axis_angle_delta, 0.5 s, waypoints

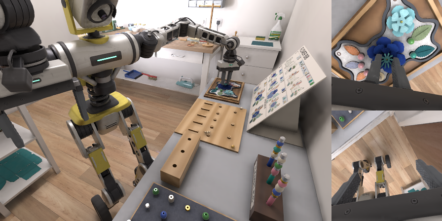R 352 -247 238, 0 0 -100, 0 -100 0, 110. L 281 593 49, 3 -1 -100, -55 -83 -1, 21. Base. Camera 705 -268 457, -61 57 -56, 68 73 0

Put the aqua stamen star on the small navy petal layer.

right position: 0.0 0.0 0.0
left position: 0.0 0.0 -0.2; rotation: -0.62 0.72 -0.31 0.1; gripper: 2.3
